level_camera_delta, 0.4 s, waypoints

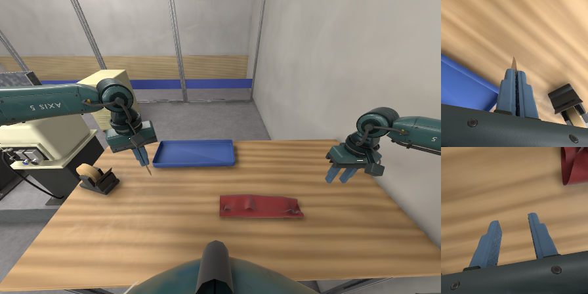R 372 410 325, 0 100 -1, -100 0 0, 36. L -234 352 347, 0 100 1, -90 0 -43, 2. Base. Camera 527, 0 65 76, 100 0 0

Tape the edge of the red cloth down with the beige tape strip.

R500500500 L602509487500467499498
